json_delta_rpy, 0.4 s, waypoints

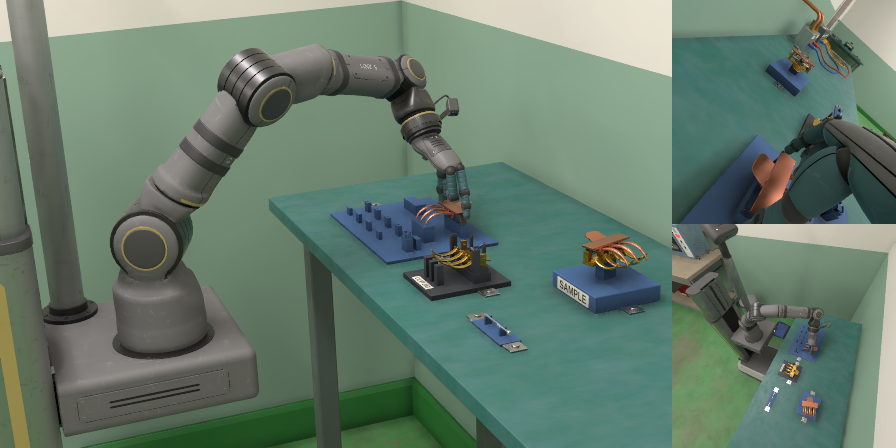R 534 0 853, 14 -1 -99, 0 -100 1, 53, tips 12 -5 105, 12 83 105, 6 37 63. Base. Camera -163 -1524 1399, 30 90 -32, 94 -33 -5

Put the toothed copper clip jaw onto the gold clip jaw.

{"arm": {"position": {"x": 0.1, "y": 0.5, "z": 0.6}, "rotation": {"roll": 0.5, "pitch": -0.5, "yaw": -0.4}, "grip": 0.37, "thumb": {"thumb_x": 1.1, "thumb_y": 25.1, "thumb_z": 0.3}, "index": {"index_x": 1.6, "index_y": -25.7, "index_z": 0.3}, "middle": {"middle_x": 0.0, "middle_y": 0.0, "middle_z": -3.0}}, "base": {"forward": 0.1, "left": 0.2, "turn_left": 0.0}}
